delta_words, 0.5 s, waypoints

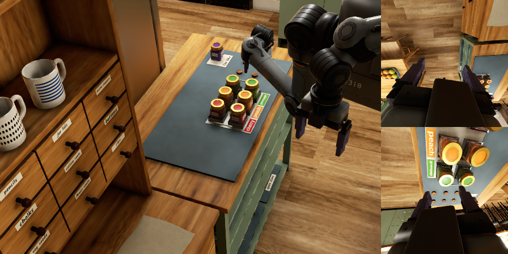R 175 1143 1582, -7 95 31, -99 -10 10, 70. L 244 805 809, 0 100 0, -78 0 63, 94. Base. Camera 1333, -6 67 74, 100 8 0

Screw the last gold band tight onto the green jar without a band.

done
